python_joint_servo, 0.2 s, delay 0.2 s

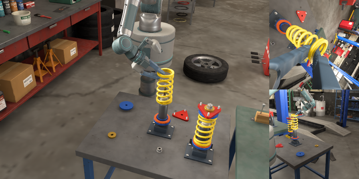R joints -14 57 76 50 76 -50, 572 326 373, -43 66 -61, -40 47 79, 11. Torso joints 343. Base. Camera 1631 729 972, -76 -39 -53, -48 88 3
arm.servo_j([-0.244, 0.994, 1.332, 0.878, 1.329, -0.868])
arm.gripper.move(0.011)
torso.move(0.343)
base.move(0.000, 0.000, 0.000)

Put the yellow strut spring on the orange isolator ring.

arm.servo_j([-0.241, 1.063, 1.316, 0.892, 1.302, -0.910])
arm.gripper.move(0.000)
